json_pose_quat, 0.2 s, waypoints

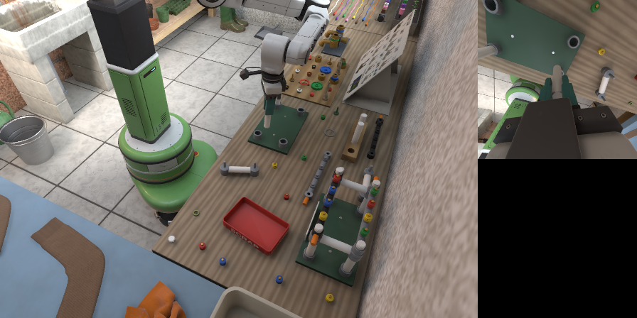R 616 -133 144, -1 0 -100, 53 -85 0, 20. Base. Camera 895 -963 837, -29 61 -74, 90 43 1
{"arm": {"position": [0.616, -0.133, 0.144], "rotation": [0.001, -0.961, -0.276, 0.004], "gripper": 0.020}, "base": [0.000, 0.000, 0.000]}

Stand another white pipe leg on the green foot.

{"arm": {"position": [0.595, -0.148, 0.139], "rotation": [0.001, -0.966, -0.259, 0.004], "gripper": 0.014}}
